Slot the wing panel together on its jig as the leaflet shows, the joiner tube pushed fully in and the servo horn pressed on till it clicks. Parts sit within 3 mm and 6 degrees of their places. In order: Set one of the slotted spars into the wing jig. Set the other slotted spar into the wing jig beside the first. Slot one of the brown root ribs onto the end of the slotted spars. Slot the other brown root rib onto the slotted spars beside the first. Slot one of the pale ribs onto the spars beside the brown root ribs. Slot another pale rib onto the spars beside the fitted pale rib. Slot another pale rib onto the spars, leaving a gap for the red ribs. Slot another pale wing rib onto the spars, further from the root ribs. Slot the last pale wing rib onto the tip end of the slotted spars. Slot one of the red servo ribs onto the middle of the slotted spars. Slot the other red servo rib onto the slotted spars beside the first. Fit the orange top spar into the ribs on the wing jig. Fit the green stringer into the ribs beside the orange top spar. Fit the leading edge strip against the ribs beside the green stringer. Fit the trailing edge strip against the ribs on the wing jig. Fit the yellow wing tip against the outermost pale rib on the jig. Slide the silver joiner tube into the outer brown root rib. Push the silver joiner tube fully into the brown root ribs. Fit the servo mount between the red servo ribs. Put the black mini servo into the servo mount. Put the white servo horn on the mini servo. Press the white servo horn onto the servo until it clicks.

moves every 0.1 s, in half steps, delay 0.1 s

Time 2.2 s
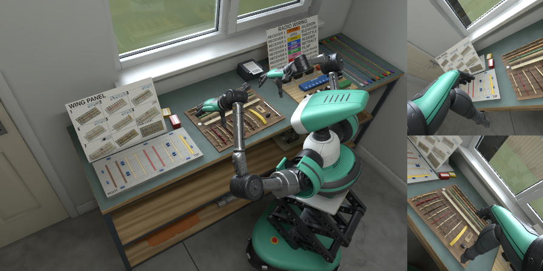C548 R589746542500600500421500561096t515488623i521606624m504606625r487607622l472604602e668731580 L519738483501600500579500438096t515512623i521394624m504394625r487393622l472396602e548746406

hold
R502492499 L502492499
R505478497501500502500e484498505 L505478497e489498512
R505462497e481488508 L508460497501500502500e486488519
R505448497e484474501 L505448497e490474518
R505444497e485470495 L505444497e494468523
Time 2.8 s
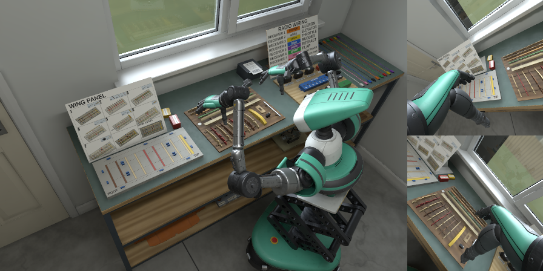C548 R589740542499600500421499561096t515488623i521606624m504606625r487607622l472604602e665730580 L519732482500600501579501438096t515512623i521394624m504394625r487393622l472396602e546744408

R502450499e490468495 L502450499500500500500e497468521
R498460501e497466495 L499458503e500468512
R498460501e499464496 L497460502e503466508
R500458500e501464494 L499458503e504464509
R500460500e501464494 L501460502e502466511
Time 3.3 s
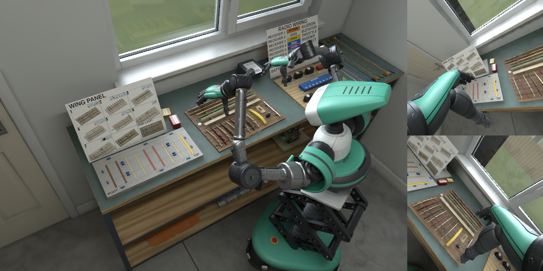C548 R589727541499600500421499561096t515488623i521606624m504606625r487607622l472604602e664721579 L519719482500600501579501438096t515512623i521394624m504394625r487393622l472396602e546736412

R498462501e498466494 L499462503e502470513
R497462502e498466494 L497464502499500498500e501472516
R495472503499500498500e501472497 L495474503e502478513
R496488505e497486499 L496490505e498494516
Re495504503 Le495508515
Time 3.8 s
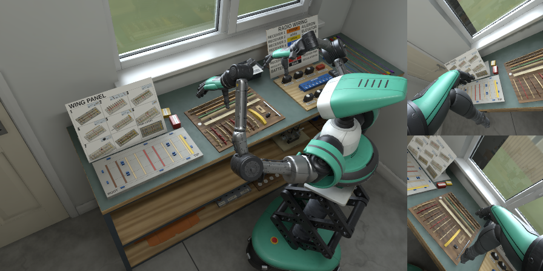C548 R589718542499600500421500561096t515488623i521606624m504606625r487607622l472604602e664712578 L519710482500600501579500438096t515512623i521394624m504394625r487393622l472396602e546728416

hold
hold
hold
hold
B501502500
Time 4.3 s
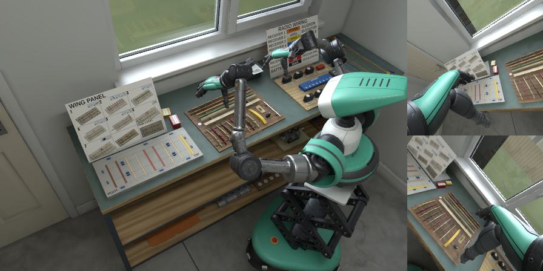C548 R588719542500600500421500561096t515488623i521606624m504606625r487607622l472604602e663713578 L518711483500600501579500439096t515512623i521394624m504394625r487393622l472396602e546729417

B503507501
R497500499 L497500499 B506515502
B509523502
B512530503
B515537504
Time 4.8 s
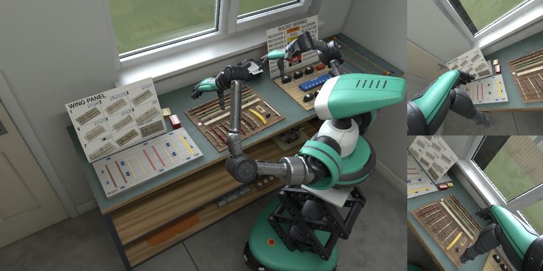C548 R582719539499600500420500561096t515488623i521606624m504606625r487607622l472604602e657713575 L512710479500600501579500439096t515512623i521394624m504394625r487393622l472396602e541729414

B518543504
B520548504
B521553505
B523558506
B525562506
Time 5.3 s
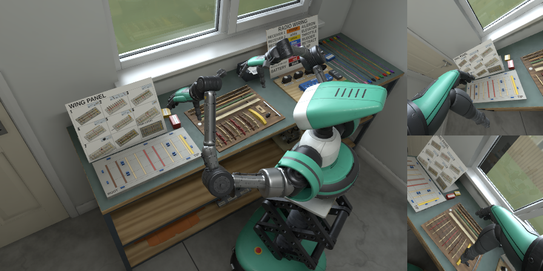C548 R558719524499600500419500559096t515488623i521606624m504606625r487607622l472604602e634713563 L489710463500600501580500440096t515512623i521394624m504394625r487393622l472396602e520729400

B526565507
B527567507
B528568507
B528568507
B527568507
